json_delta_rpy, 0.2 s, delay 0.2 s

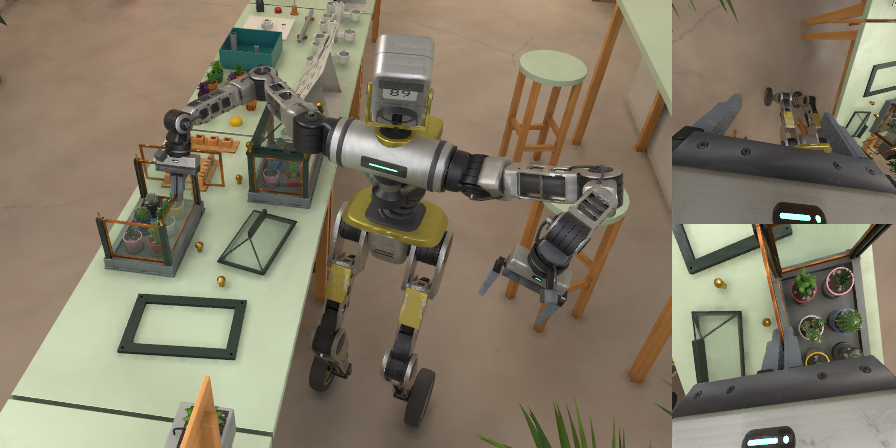R 203 -555 172, 37 10 -92, 26 -97 0, 4. L 419 375 383, 0 -26 -97, 0 -97 26, 110. Base. Camera 1348 355 1315, -70 -27 -66, -39 92 4

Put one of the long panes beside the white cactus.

{"right": {"position": {"x": -0.1, "y": 0.1, "z": -3.2}, "grip": 0.00}}
